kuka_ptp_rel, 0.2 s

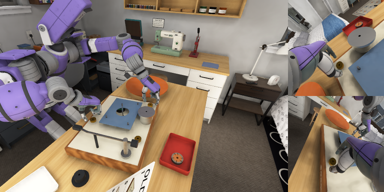R joints 127 83 -89 132 102 -58 -13, 393 -204 950, 0 0 -100, 50 87 0, 32, tips 15 14 125, 15 79 125, 6 44 75, -10 40 66. L joints 132 19 -100 85 67 -65 64, 628 -14 950, 0 0 -100, -99 17 0, 32, tips 15 -14 124, 15 -80 125, 6 -44 74, -10 -40 66. Torso joints 355. Base. Camera 741 -649 1423, -19 80 -56, 97 25 3

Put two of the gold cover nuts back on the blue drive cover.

R: PTP_REL {A1 -1.82, A2 0.18, A3 -0.92, A4 0.27, A5 -1.83, A6 1.86, A7 -0.30}
R: GRIP(32.4)
L: PTP_REL {A1 -1.33, A2 -0.06, A3 -0.45, A4 0.18, A5 -1.54, A6 0.72, A7 0.90}
L: GRIP(32.3)
